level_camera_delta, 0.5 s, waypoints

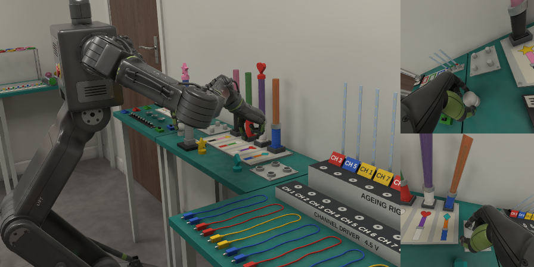R 142 496 1484, -2 97 24, 99 -1 12, 12, tips 15 28 124, 15 66 125, 6 43 74, -10 40 66, -21 39 59. L -113 561 1867, 0 100 0, -58 0 -81, 22, tips 15 -21 125, 15 -72 126, 6 -43 74, -10 -40 66, -21 -39 59. Base. Camera 1352, -2 31 95, 100 6 0

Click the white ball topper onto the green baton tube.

R448519464472475494499t499500500i500499500m500500501r500500501l500500501 L500501500500500500483t501487497i502514497m500500495r500500495l501500496 B500500500
